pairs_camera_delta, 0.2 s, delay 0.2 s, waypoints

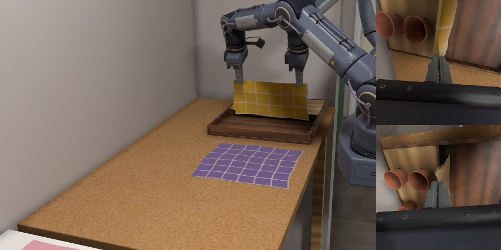R 387 -148 1610, 16 81 56, -36 58 -73, 2. L 189 -166 1692, 16 81 56, -36 58 -74, 2. Base. Camera 550, -5 -95 -32

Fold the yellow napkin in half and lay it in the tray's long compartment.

R: position x=-13 y=+63 z=-17 rotation rx=-0.3 ry=+0.1 rz=+0.2 grip=+3 | L: position x=-12 y=+63 z=-17 rotation rx=-0.5 ry=+0.0 rz=+0.1 grip=-2 | base forward=+0 left=+0 turn_left=+0.0
